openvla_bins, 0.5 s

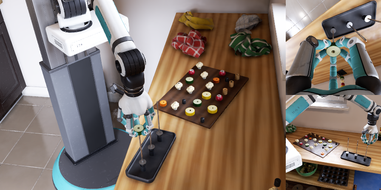R -15 109 1156, 8 80 60, 99 2 -16, 32, tips 0 -24 146, 22 -7 146, 14 19 146, -14 19 146, -22 -7 147. Base. Camera 1797, -8 -80 -59

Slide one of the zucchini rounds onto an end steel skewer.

132 167 157 124 142 110 27 128 127 128 129 128 129 129 129 129 127 129 129 127 128 129 128 128 128
